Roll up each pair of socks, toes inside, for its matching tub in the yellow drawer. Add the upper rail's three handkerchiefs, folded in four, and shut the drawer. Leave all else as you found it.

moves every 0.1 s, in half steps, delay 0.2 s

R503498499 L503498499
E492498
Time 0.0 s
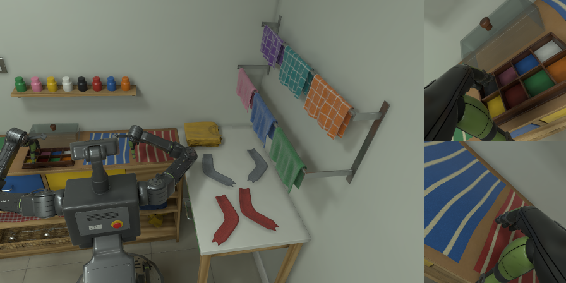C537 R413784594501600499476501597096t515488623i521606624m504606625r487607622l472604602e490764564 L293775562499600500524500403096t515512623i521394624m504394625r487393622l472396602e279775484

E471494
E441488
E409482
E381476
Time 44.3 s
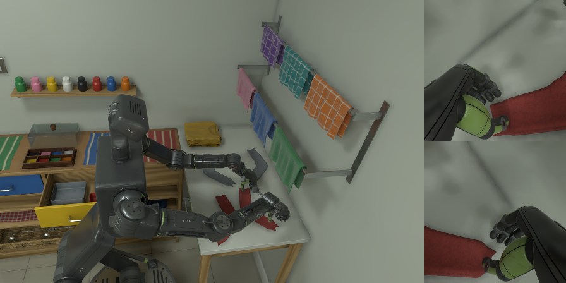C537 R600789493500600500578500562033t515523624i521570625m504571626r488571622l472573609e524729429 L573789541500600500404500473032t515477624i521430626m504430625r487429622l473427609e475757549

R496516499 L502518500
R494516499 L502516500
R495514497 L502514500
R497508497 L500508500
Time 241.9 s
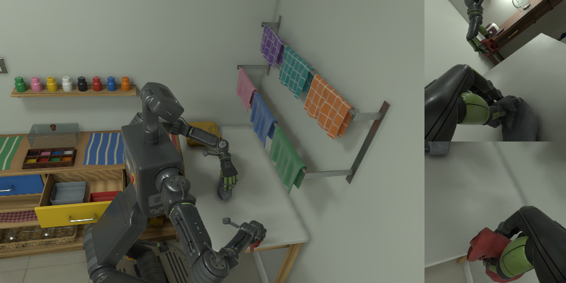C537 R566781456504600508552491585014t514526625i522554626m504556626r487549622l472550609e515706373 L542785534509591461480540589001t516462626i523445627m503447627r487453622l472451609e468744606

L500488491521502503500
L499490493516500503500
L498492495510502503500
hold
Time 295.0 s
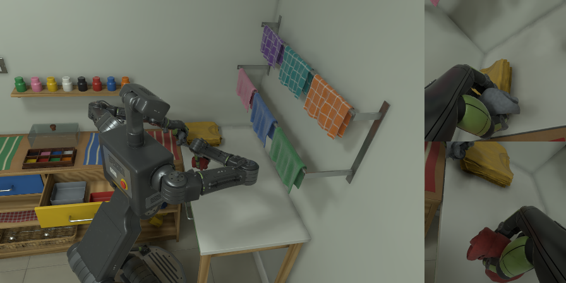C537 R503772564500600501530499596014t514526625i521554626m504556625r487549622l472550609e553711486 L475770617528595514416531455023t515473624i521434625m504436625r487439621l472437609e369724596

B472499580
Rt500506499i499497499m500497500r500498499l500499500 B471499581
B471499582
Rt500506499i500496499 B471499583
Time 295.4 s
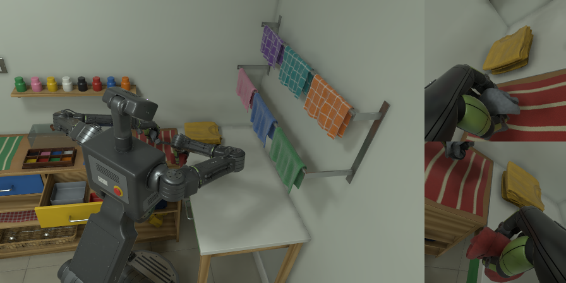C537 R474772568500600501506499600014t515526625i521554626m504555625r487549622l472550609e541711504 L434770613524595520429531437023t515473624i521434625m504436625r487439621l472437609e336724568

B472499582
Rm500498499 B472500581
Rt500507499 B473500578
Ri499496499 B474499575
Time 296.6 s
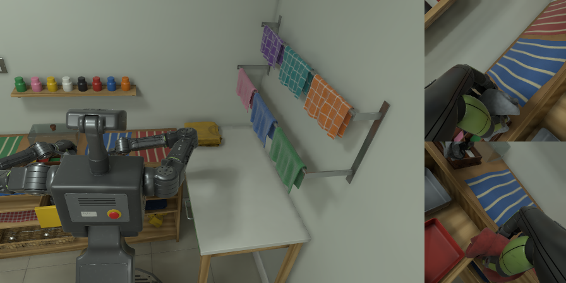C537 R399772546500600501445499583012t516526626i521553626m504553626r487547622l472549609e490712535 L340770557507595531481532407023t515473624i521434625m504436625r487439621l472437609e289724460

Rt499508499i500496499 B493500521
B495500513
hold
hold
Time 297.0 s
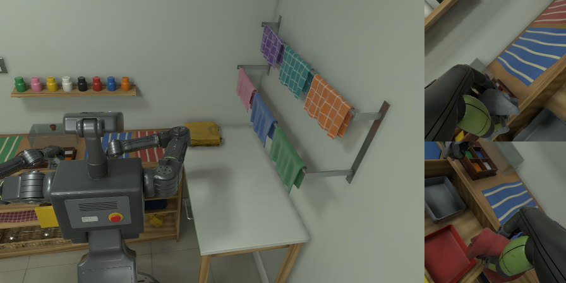C537 R391772539499600501438499579012t516526626i521552626m504553626r487547622l472549609e482712537 L332770546504595531489532406023t515473624i521434625m504436625r487439621l472437609e288724444

Rm500497499
hold
Rt499509498
Ri500495498
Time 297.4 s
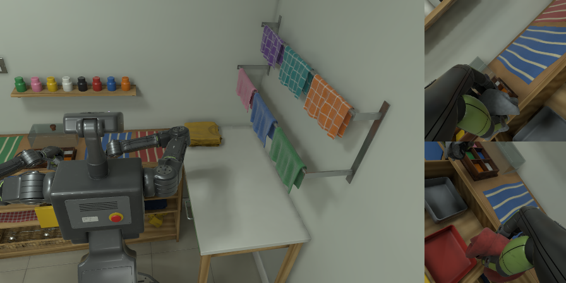C537 R391772539499600500438499578012t516526626i521553626m504553626r487547622l472549609e481712537 L331770546504595531489531406023t515473624i521434625m504436625r487439621l472437609e288724442

hold
hold
hold
Ri499495499
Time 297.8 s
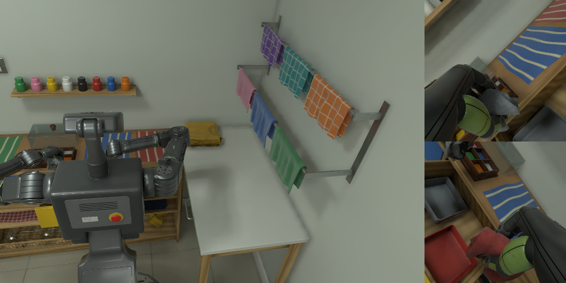C537 R391772539499600501438499578011t516527626i522553626m504553626r487547622l472549609e481712537 L331770545504595531489531406023t515473624i521434625m504436625r487439621l472437609e288724442

hold
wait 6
R496510499500496500500 L504510499500498500500
R490524500500490500500 L506526499500494500500
R482540501500484500500 L508544501498490500500
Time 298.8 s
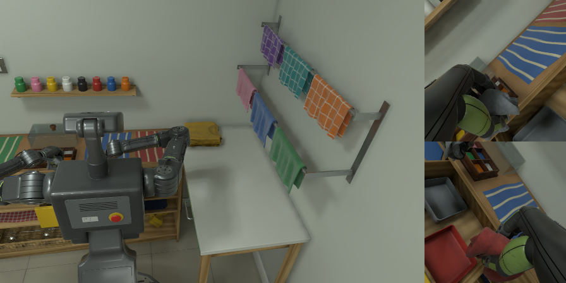C537 R391772539499600501438499578011t516527626i522553626m504553626r487547622l472549609e481712537 L331770545504595531489531406023t515473624i521434625m504436625r487439621l472437609e288724442

R477550502500480500500 L510554502498488502500
R477558502498478500500 L510560502498488502500
R480560500498480500500e480526496 L510562502498488502500
R482560499500480498500e478524496 L508562501498488502500
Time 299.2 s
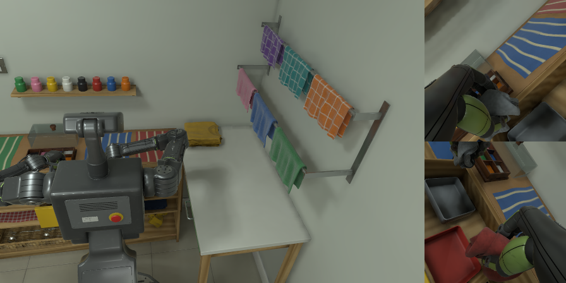C537 R387780540500600500430500571011t516527626i522553626m504553626r487547622l472549609e479716536 L332779546502595530496530405023t515473624i521434625m504436625r487439621l472437609e290731443

R484558497500480498500e481528494 L506562501498490502500
R486558497500480500500e483526495 L506562503496490501500
R490560498498480500500 L504564503496490501500
R493560495498482498500 L502562502496492499500
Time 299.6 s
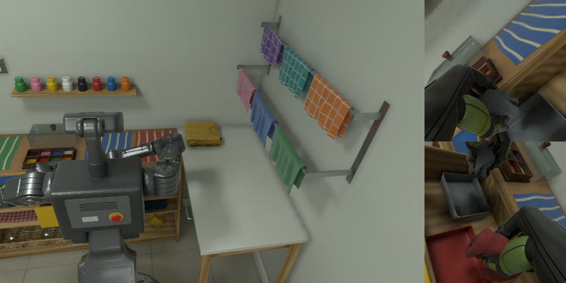C537 R382794540501600499420502559011t516527626i522553626m504553626r487547622l472549609e474722535 L333793547499596529504529404023t515473624i521434625m504436625r487439621l472437609e295741445

R495560493498484498500 L502560502496494499500
R495554493498484498500 L502556502496494501500
R499548494500486498500 L502550502496494501500
R499536496500490500500e483510495 L502536502498496500500
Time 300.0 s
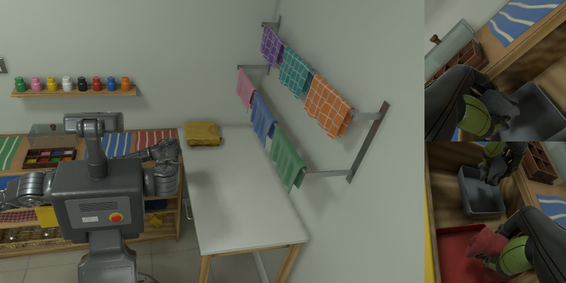C537 R380807539503600498412504548011t516527626i522553626m504553626r487547622l472549609e470728534 L333807548498597525510525404023t515473624i521434625m504436625r487439621l472438609e300750446

R501526494500492500500 L502524500498498500500
R502512498 L502512498
R503504496
R500496498500500500500
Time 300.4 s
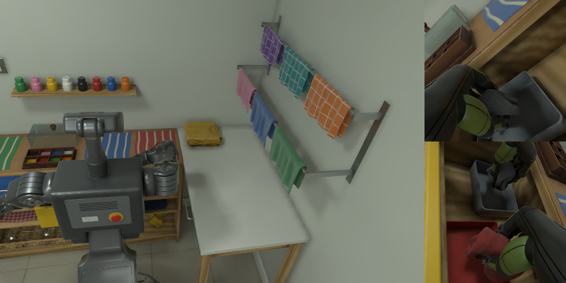C537 R379816538504600498408505540011t516527626i522553626m504553626r487547621l472549609e467731532 L333816548497597523513523404023t515473624i521434625m504436625r487439621l472438609e304754448

hold
hold
hold
hold
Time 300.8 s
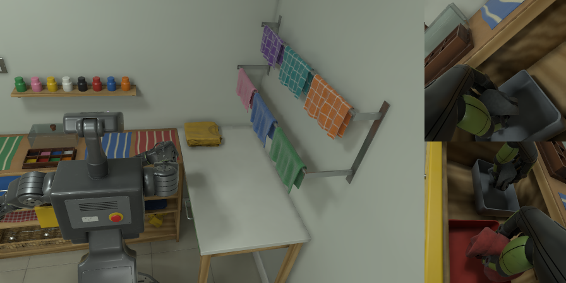C537 R379817538505600498408505539011t516527626i522553626m504553626r487547621l472549609e467731532 L333817548497597522513523403023t515473624i521434625m504436625r487439621l472438609e305755448

R504498499
R506498499 L504496501
hold
hold
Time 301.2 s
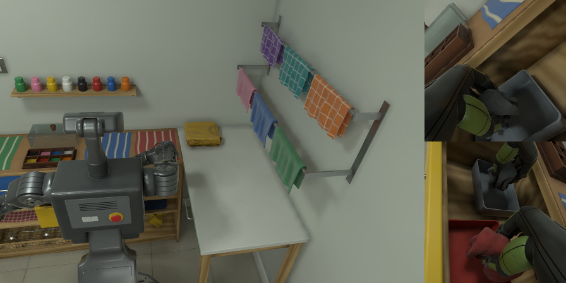C537 R379817538505600498408505539011t516527626i522553626m504553626r487547621l472549609e467731532 L333817548497597522513523403023t515473624i521434625m504436625r487439621l472438609e305755448

hold
hold
hold
hold
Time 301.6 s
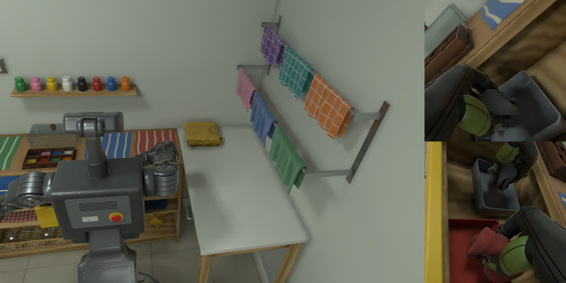C537 R380817538505600498408505539011t516527626i522553626m504553626r487547621l472549609e467731532 L334817549497597522513523403023t515473624i521434625m504436625r487439621l472438609e305755448

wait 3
R502500498 L502500498
R500504498498498498500 L500504498498500500500
R500508498 L500506498
R498508498 L502508500
R500510498 L502508500498500500500
R500510498500498498500 L502508498
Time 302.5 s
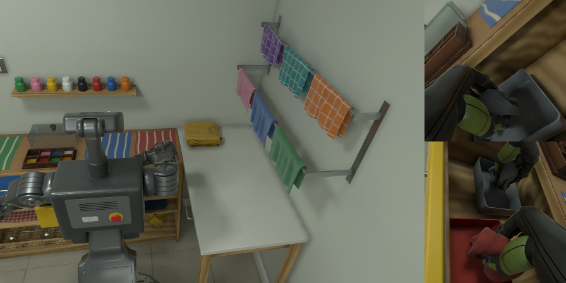C537 R380818538506600498408506539011t516527626i522553626m504553626r487547621l472549609e466731532 L333818549497598522513522403023t515473624i521434625m504436625r487439621l472438609e305755448

R502510498 L500508498e501500508
R502508498 L500508498
R501508496498498500500 L500506500498500500500
R501510496 L502508500
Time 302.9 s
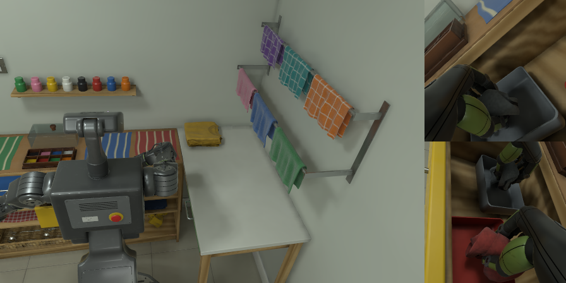C537 R379821538507600498408507538011t516527626i522553626m504553626r487547621l472549609e465732532 L333821549497598520513521403023t515473624i521434625m504436625r487439621l472438609e306756449

R500510498 L502508502
R502510498500498498500 L502508500
R502508498 L502508500
R500508498 L500508498
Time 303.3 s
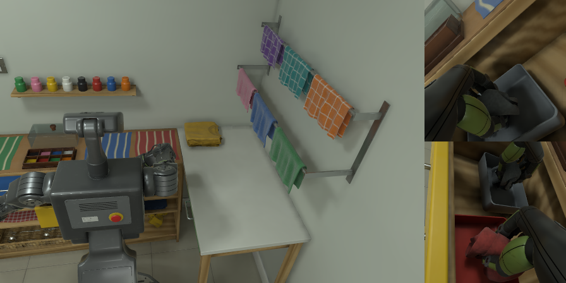C537 R379823537507600497408508537011t516527626i522553626m504553626r487547621l472549609e464734531 L333823549498598520513520403023t515473624i521434625m504436625r487439621l472438609e306756450

R500508498 L500508500
R503508496 L502508500
R505510497 L502508502
R505510497 L500508502
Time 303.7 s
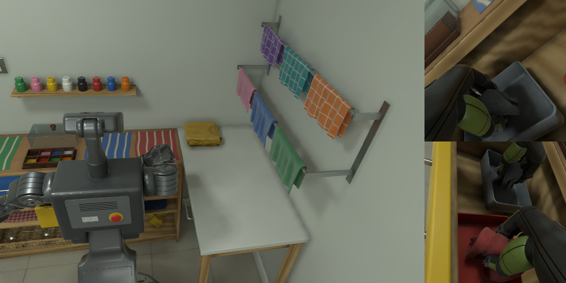C537 R379826537508600497407509536011t516527626i522553626m504553626r487547621l472549609e463735530 L333825549498598520513520403023t515473624i521434625m504436625r487439621l472438609e307757450

R505508497 L500508502
R503508496 L502508500
R505508497 L502508500
R507506495 L502506502
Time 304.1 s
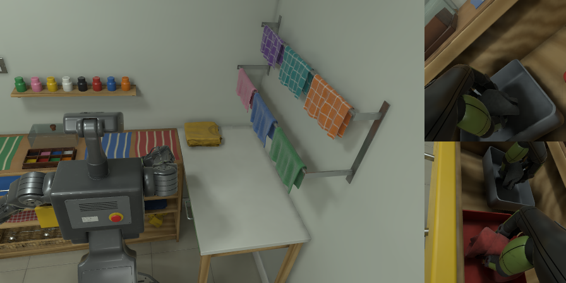C537 R380828537508600497407509536011t516527626i522553626m504553626r487547621l472549609e463737530 L333828550498598520513520403023t515473624i521434625m504436625r487439621l472438609e308758451

R511506496 L500504502
R509506496 L500504502
R509506496 L502504502
R509504496 L502504502502500500500
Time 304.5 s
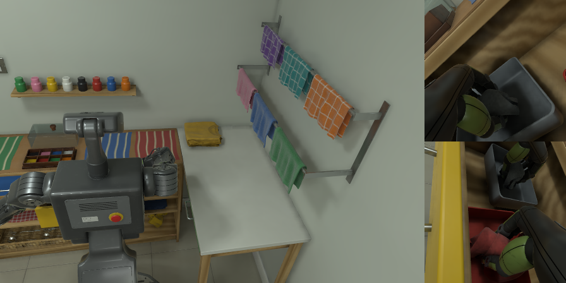C537 R381830536508600497407509536011t516527626i522553626m504553626r487547621l472549609e464738529 L333830551498598520513520403023t515473624i521434625m504436625r487439621l472438609e309759451

R511504494 L502504502
L502504500
hold
hold
